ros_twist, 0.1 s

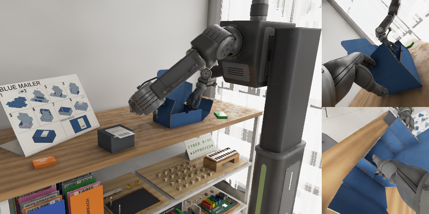R 474 -163 62, -2 -22 -98, 10 97 -22, 0, tips 54 80 67, 19 67 88, 4 71 93, -11 65 89, -26 58 77. L 483 119 94, 24 -61 -76, -26 71 -65, 70, tips 13 2 105, 17 -80 105, 3 -81 105, -11 -82 102, -23 -80 90. Base. Camera -535 965 487, 74 -62 -27, -64 -77 2

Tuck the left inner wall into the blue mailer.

right_twist: {linear: {x: 0.000, y: 0.000, z: 0.000}, angular: {x: 0.00, y: 0.00, z: 0.00}}
right_gripper: {position: 0.000}
right_thumb: {thumb_x: 0.000, thumb_y: 0.000, thumb_z: 0.000}
right_index: {index_x: 0.000, index_y: 0.000, index_z: 0.000}
right_middle: {middle_x: 0.000, middle_y: 0.000, middle_z: 0.000}
right_ring: {ring_x: 0.000, ring_y: 0.000, ring_z: 0.000}
right_little: {little_x: 0.000, little_y: 0.000, little_z: 0.000}
left_twist: {linear: {x: 0.002, y: -0.025, z: -0.001}, angular: {x: -0.11, y: -0.01, z: -0.01}}
left_gripper: {position: 0.071}
left_thumb: {thumb_x: 0.000, thumb_y: 0.000, thumb_z: 0.000}
left_index: {index_x: 0.000, index_y: 0.000, index_z: 0.000}
left_middle: {middle_x: 0.000, middle_y: 0.000, middle_z: 0.000}
left_ring: {ring_x: 0.000, ring_y: 0.000, ring_z: 0.000}
left_little: {little_x: 0.000, little_y: 0.000, little_z: 0.000}
cmd_vel: {linear: {x: 0.000, y: 0.000}, angular: {z: 0.00}}
